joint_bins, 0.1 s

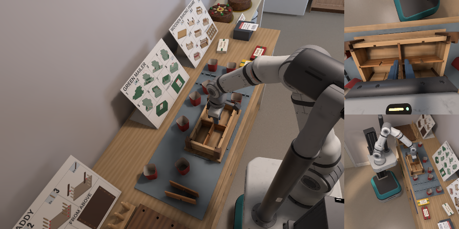R joints -57 18 119 0 42 -20, 300 369 121, 0 0 -100, -97 23 0, 15. Torso joints 512. Base. Camera -346 291 1033, 56 26 -79, 23 -96 -15

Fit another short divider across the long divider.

120 125 131 128 128 135 35 128 128 128 128
